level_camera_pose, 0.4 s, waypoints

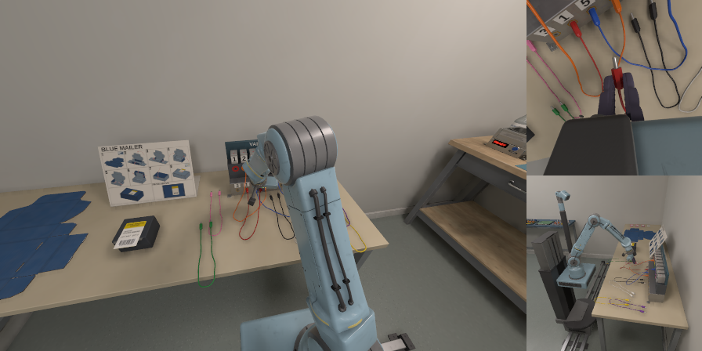R -17 522 584, 3 90 44, 100 0 -6, 11. Base. Camera 671, 0 61 79, 100 0 0
R496630396503590544600500494011 B500500500

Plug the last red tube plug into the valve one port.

R471627415493589544599501513000
